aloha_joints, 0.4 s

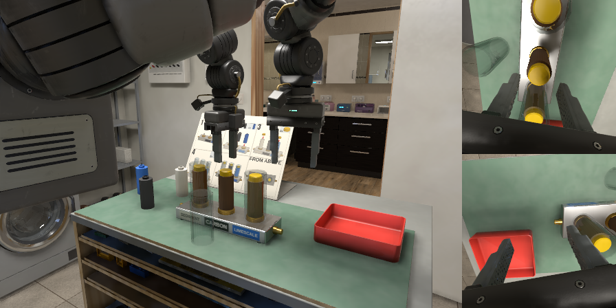R joints 115 29 -115 109 -71 16 148, 504 -215 236, 1 1 -100, -35 94 0, 72. L joints 111 -3 -116 88 -64 22 95, 518 3 206, 0 0 -100, 100 7 0, 50. Torso joints 803. Base. Camera -55 -561 402, 71 67 -23, 69 -73 -1
[1.935, -0.053, -2.021, 1.528, -1.117, 0.388, 1.656, 0.45, 2.003, 0.504, -2.001, 1.911, -1.239, 0.280, 2.583, 0.65, 0.803, 0.000, 0.000, 0.000]

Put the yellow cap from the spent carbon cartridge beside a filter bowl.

[1.914, -0.063, -2.052, 1.528, -1.084, 0.365, 1.668, 0.45, 2.002, 0.504, -2.001, 1.911, -1.238, 0.279, 2.583, 0.65, 0.803, 0.000, 0.000, 0.000]
